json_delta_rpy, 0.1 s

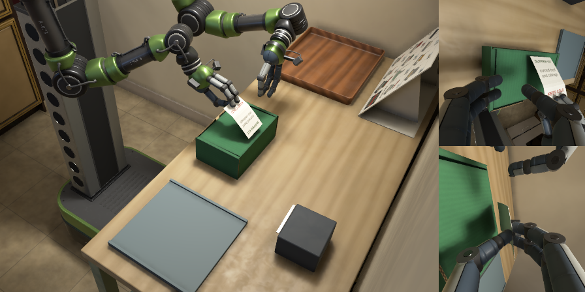R 570 -1 1035, 94 -2 -34, 34 -1 94, 0, tips 0 -6 144, 12 7 146, -12 6 146. L 615 110 1025, 5 -50 -86, -2 -87 50, 28, tips 0 23 145, 12 -22 147, -12 -23 147. Base. Camera 1058 -853 1830, -37 60 -70, 84 55 3

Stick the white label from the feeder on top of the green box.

{}
